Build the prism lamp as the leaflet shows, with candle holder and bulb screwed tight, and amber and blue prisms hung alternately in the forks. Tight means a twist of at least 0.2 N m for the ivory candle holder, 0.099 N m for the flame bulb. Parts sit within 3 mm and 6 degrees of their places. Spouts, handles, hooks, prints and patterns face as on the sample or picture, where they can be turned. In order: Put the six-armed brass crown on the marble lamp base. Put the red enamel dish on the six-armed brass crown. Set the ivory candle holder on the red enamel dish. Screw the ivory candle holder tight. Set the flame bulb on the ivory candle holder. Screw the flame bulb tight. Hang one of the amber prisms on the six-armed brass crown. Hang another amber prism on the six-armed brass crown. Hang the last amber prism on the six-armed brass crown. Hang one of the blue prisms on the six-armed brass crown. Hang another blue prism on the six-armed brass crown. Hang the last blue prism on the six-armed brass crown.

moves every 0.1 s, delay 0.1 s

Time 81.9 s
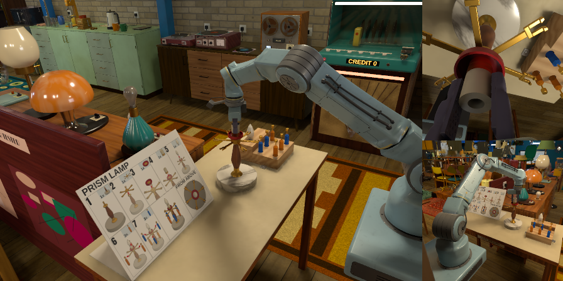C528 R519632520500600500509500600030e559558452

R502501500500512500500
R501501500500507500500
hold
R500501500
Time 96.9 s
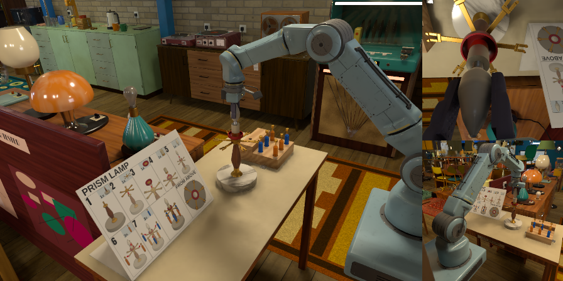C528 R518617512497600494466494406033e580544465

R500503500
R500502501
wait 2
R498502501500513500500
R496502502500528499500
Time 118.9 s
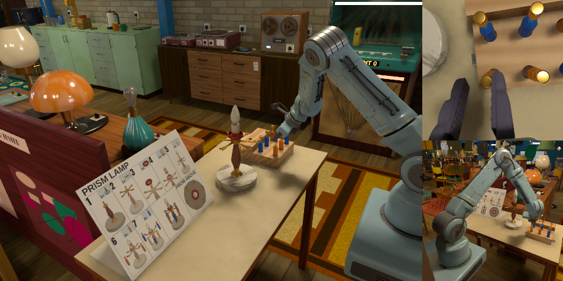C528 R563655545449581529549500587027e583552478

R498505500
hold
R500500500
R500499500500500500473
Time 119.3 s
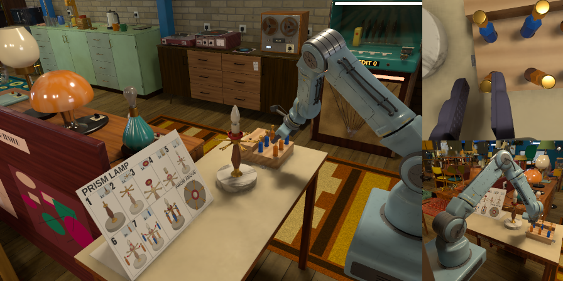C528 R562658545449581529549500587027e582554479

hold
R500500500
hold
hold
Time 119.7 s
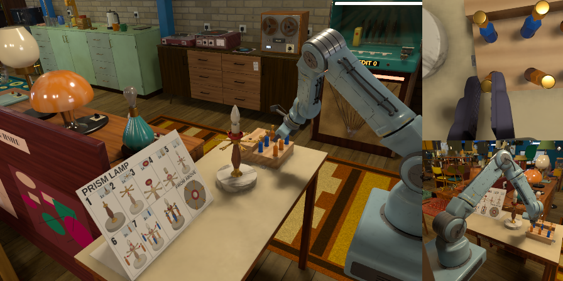C528 R562658545449581529549500587014e582554479

hold
hold
R501496500
R500490500
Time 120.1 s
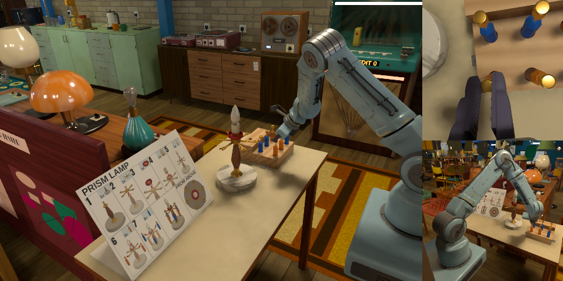C528 R562658545449581529549500587013e582554479

R499481500
R498473500500498500500
R493466500500495500500
R484465499500492500500
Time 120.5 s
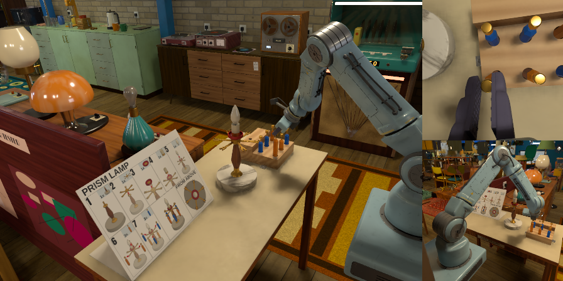C528 R561648545448581528547500588013e584549475

R470474496500488500500
R460483493500485500500
R457492489500485500500
R458497485500486500500
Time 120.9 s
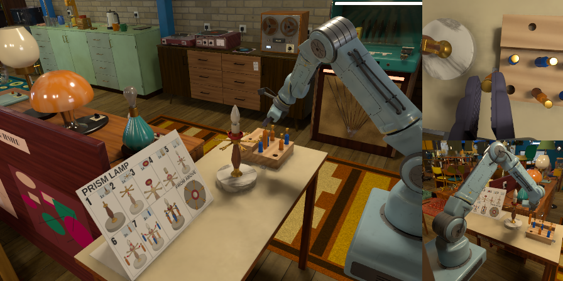C528 R548638543444581517530500596013e584545471

R469500486500490501500
R482500489500494501500
R492499494
R497500498500499500500
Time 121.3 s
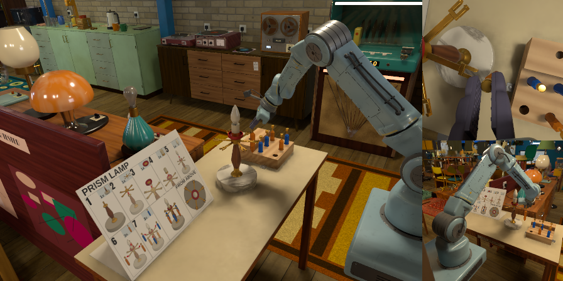C528 R536638537442581510517500599013e581547469

hold
R501500501
hold
hold
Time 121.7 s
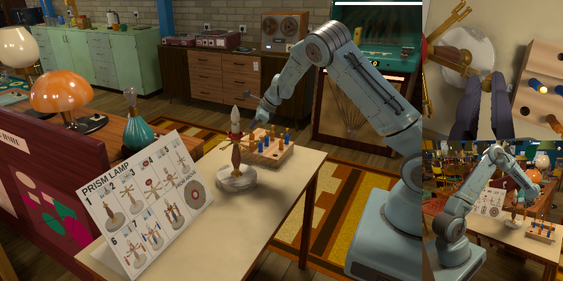C528 R535638537442581510516500599013e580547469

R499499498
R497499497
R494499494
R492500492
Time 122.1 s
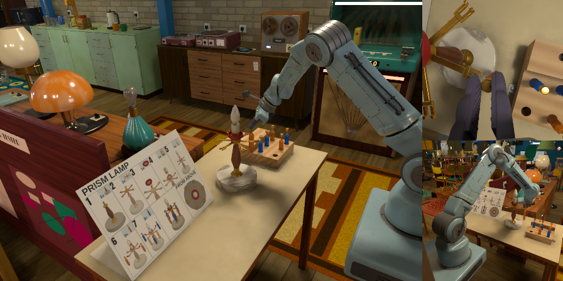C528 R535637536442581510516500599013e580547469

R492500491
R493501492
R495503494
R497504496
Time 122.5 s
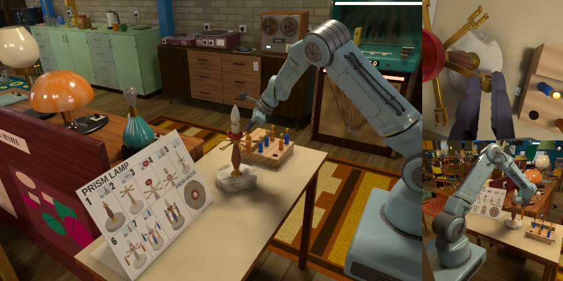C528 R531638533442581510516500599013e579546466

R498504498
R499503500
hold
hold
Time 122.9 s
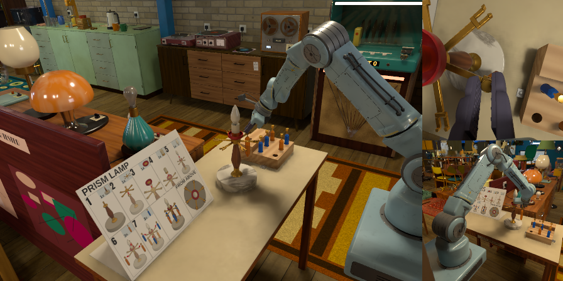C528 R530639532442581510516500599013e578547466

hold
R500500500500500500514
hold
hold
hold
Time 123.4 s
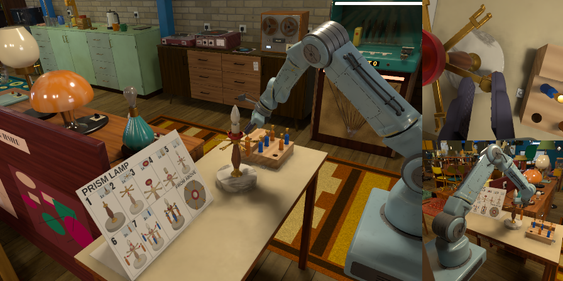C528 R530639532442581510516500599026e578547466

hold
R501499500
R502497501
R504493501500502500500
R507488502500504500500
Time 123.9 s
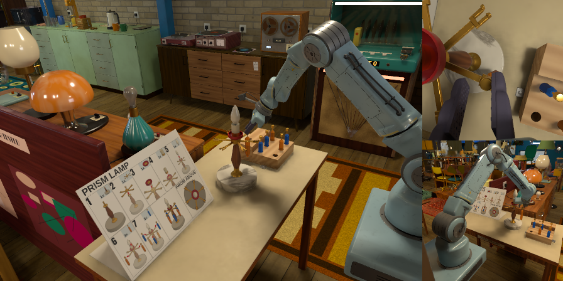C528 R531638532442581510517500599027e578547466

R513483503500507500500
R519480505500511499500
R526483509500515499500
R530488513500518500500
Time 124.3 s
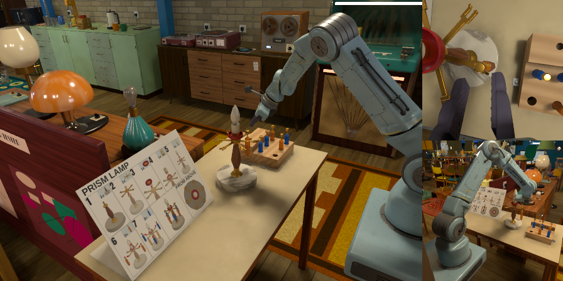C528 R538631534444581517530500596027e581542462

R532495516500518500500
R532500517500518499500
R532506518500518499500e498502502
R532510518500518500500e496505504
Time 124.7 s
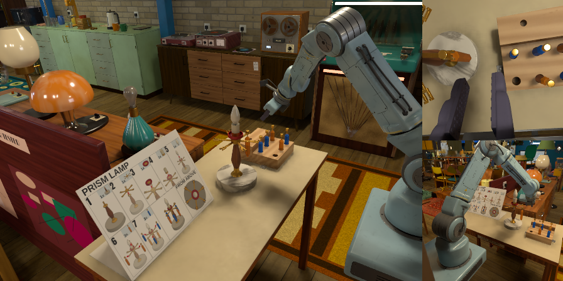C528 R552629541452581532555500584027e584539460

R530514517500518500500
R530517516500518499500
R527519515500517499500
R525522515500517500500
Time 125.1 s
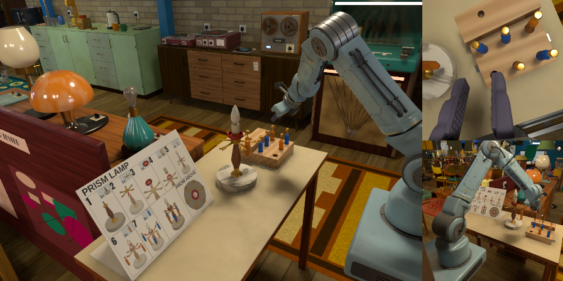C528 R565636548462582543575500566027e582542463

R520524514500516500500
R515526513500515499500
R508520509500511499500
R503514505500506500500
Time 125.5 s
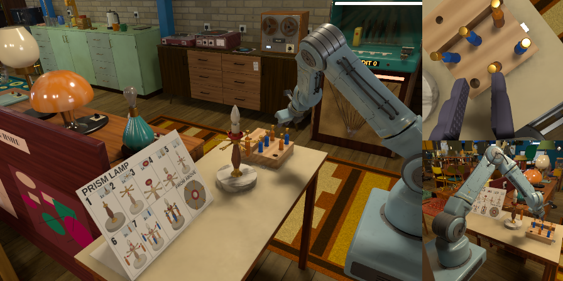C528 R573645554472582550587500548027e577549468

R501507502501503500500
hold
R500500500500500500500
hold
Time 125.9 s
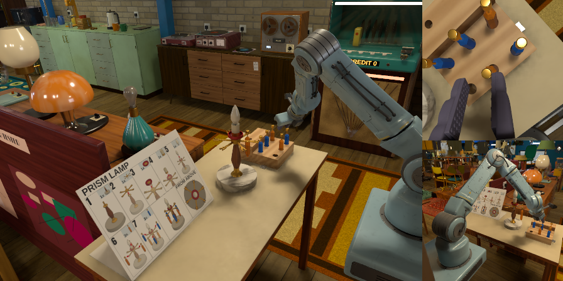C528 R574649555476582552590500543027e575553470

hold
R499503500
R498507501
R497512502
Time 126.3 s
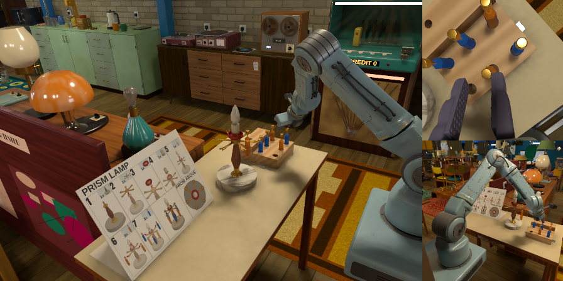C528 R574650555475582552590500543027e575553470

R497515503
R497515503
R497512503
R498508502
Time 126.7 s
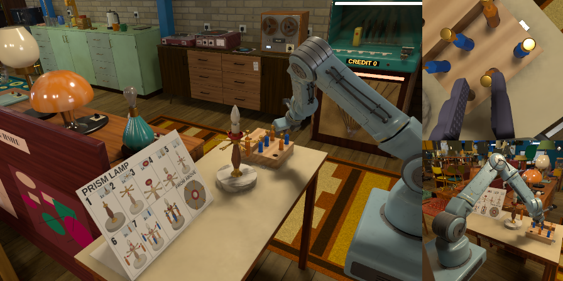C528 R572656556475582552590500543027e572558472

R499504501
hold
hold
R500500500500500500473
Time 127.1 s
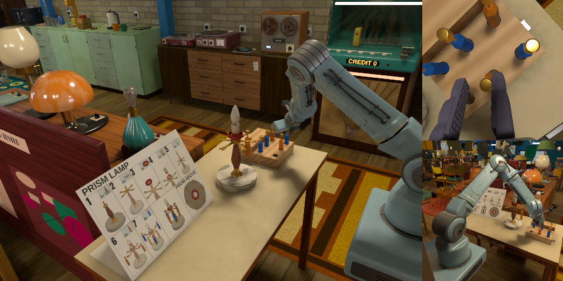C528 R572658557475582552590500543027e571560473

hold
hold
hold
hold
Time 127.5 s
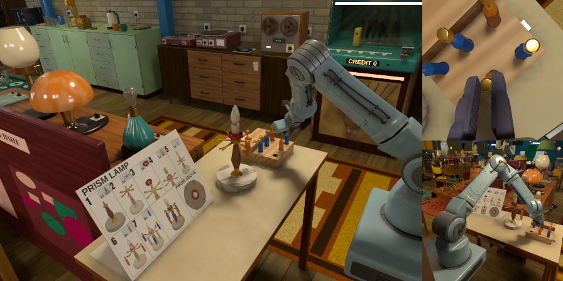C528 R572658557475582552590500543014e571560473

hold
hold
R500496500
R500491500
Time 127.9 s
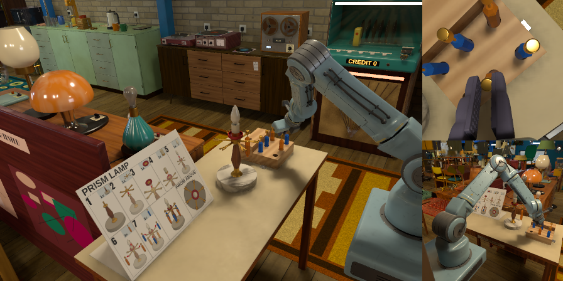C528 R572658557475582552590500543013e571560473

R500482500
R499473500500499500500
R499465499500495500500
R498460497500491500500
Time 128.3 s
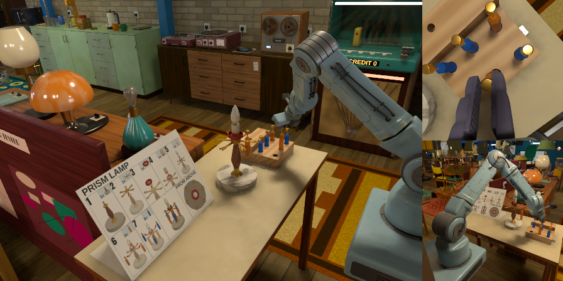C528 R572648557475582551589500545013e574554471

R495458492500488500500
R491460486500485500500
R487464478499483500500
R485471471499483500500
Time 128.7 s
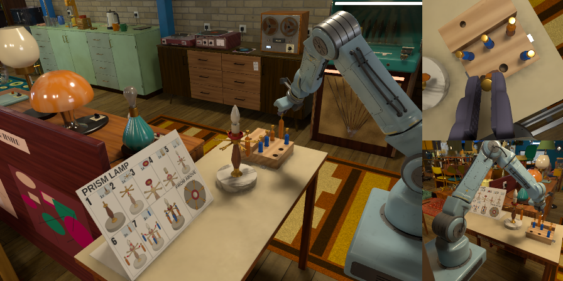C528 R570632553466582547581499559013e584541465

R482480464500483501500
R480488461500483501500
R479494459500483500500
R479499457499482500500
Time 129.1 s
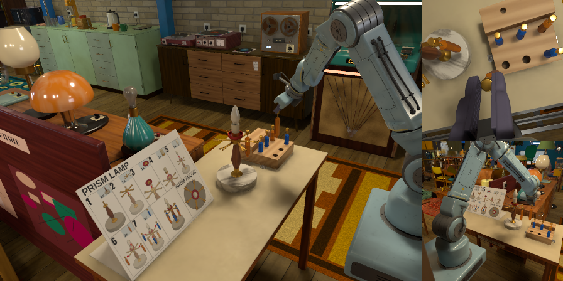C528 R561622536454582535560500580013e591532455

R479503457499482500500
R479505458500483500500
R477507458500483500500
R477508459499483500500
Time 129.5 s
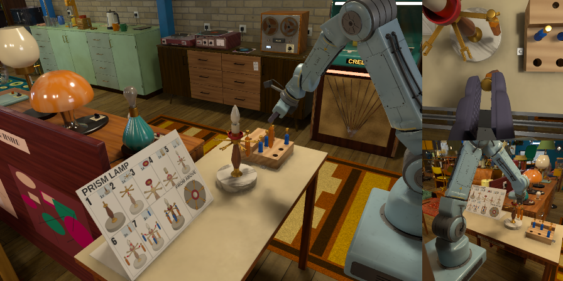C528 R551623517447582522537499593013e595528449

R476510460499482500500
R475512461500482500500
R474516464500483500500e485506497
R472518469500483500500
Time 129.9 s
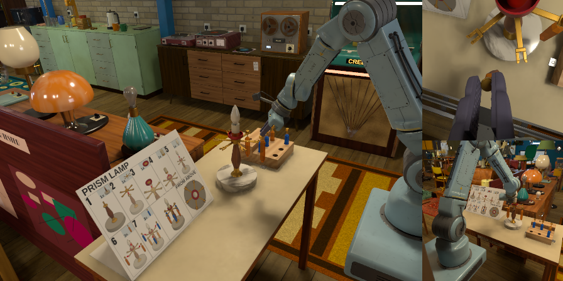C528 R540629500443582506511500599013e593527446

R471518480499484500500
R473517491499486500500
R480512500500490500500
R487506505500494501500
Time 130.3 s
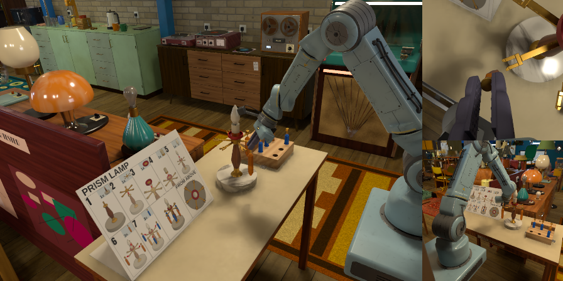C528 R528636492444582493488500599013e584533448

R495502505
hold
hold
hold
R499500502
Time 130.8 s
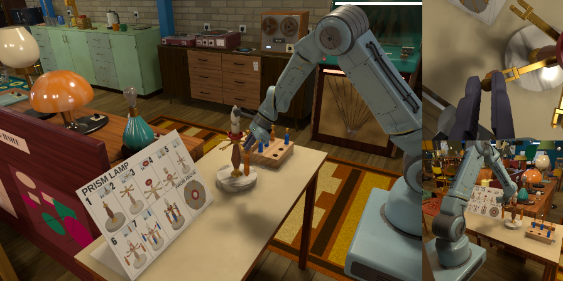C528 R526637494443582491485500599013e582536451

R498500504
R497500508
R497500510
R497501511
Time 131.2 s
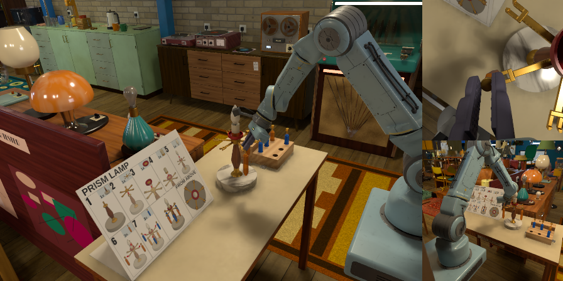C528 R525637496443582491485500599013e581536451

R496501510
R497503507
R499504505
R500503502
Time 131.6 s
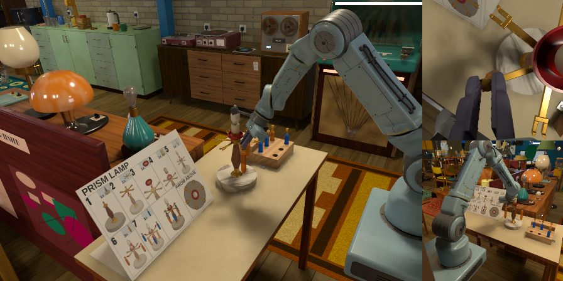C528 R523638500443582491485500599013e579539454

R500502500
hold
R500501500
hold
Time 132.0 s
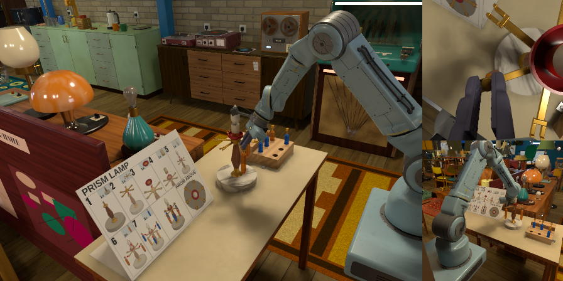C528 R523639500443582491485500599013e579539455

hold
R500500500500500500514
hold
hold
hold
